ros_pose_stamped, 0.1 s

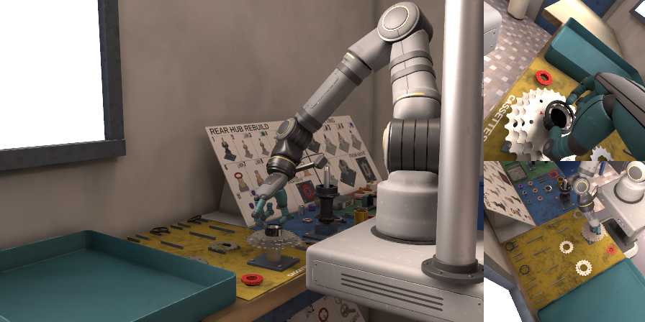R 319 81 879, -16 4 -99, 17 99 2, 23, tips 13 14 91, 13 64 91, 5 37 53. Camera -255 859 1147, 64 -76 -13, -77 -64 -1
pose: {position: {x: 0.3187, y: 0.0815, z: 0.8786}, orientation: {x: -0.085, y: -0.993, z: -0.015, w: 0.083}}
gripper: {position: 0.0234}
thumb: {thumb_x: 0.0129, thumb_y: 0.0143, thumb_z: 0.0910}
index: {index_x: 0.0134, index_y: 0.0635, index_z: 0.0915}
middle: {middle_x: 0.0054, middle_y: 0.0369, middle_z: 0.0533}

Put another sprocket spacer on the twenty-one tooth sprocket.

pose: {position: {x: 0.3187, y: 0.0814, z: 0.8711}, orientation: {x: -0.085, y: -0.993, z: -0.014, w: 0.082}}
gripper: {position: 0.0087}
thumb: {thumb_x: 0.0133, thumb_y: 0.0206, thumb_z: 0.0896}
index: {index_x: 0.0144, index_y: 0.0568, index_z: 0.0896}
middle: {middle_x: 0.0054, middle_y: 0.0369, middle_z: 0.0540}
